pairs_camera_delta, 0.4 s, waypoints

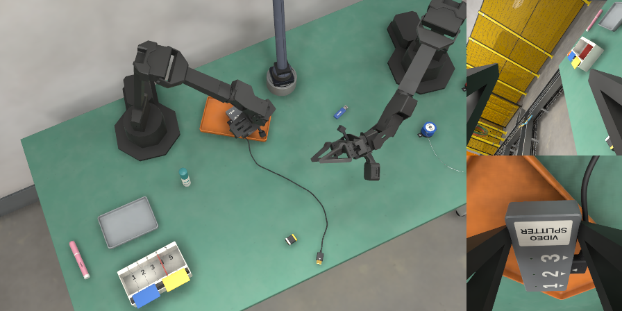R 46 -90 1649, -14 19 97, -78 58 -23, 45. L 227 13 1373, -90 42 -13, -16 -4 99, 66. Camera 1517, -5 -41 -91

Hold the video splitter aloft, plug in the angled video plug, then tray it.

R: position x=+13 y=-7 z=+20 rotation rx=+0.9 ry=-4.4 rz=-7.8 grip=-10 | L: position x=+0 y=+0 z=+0 rotation rx=-0.1 ry=+0.0 rz=+0.0
